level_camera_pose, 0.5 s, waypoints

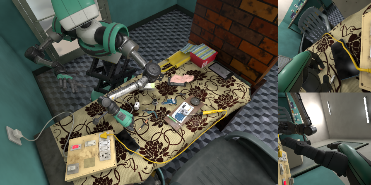R -420 710 510, 12 40 -91, 70 -68 -21, 93, tips 120 18 57, 23 122 116, 4 129 120, -9 31 73, -18 34 65. L -126 886 399, 11 99 12, -80 1 60, 9, tips 18 -30 106, 18 -65 107, 6 -43 75, -10 -40 66, -21 -39 60. Camera 937, -6 81 58, 100 7 0
R395677377512540409570432479093t500500500i500500500m500500500r500500500l500500500 L468721350511599512420501560009t500500500i500500500m500500500r500500500l500500500

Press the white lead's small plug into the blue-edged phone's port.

R402696382517570430564438454093i500501498r499500501 L469723353505599515404501529010r500500499
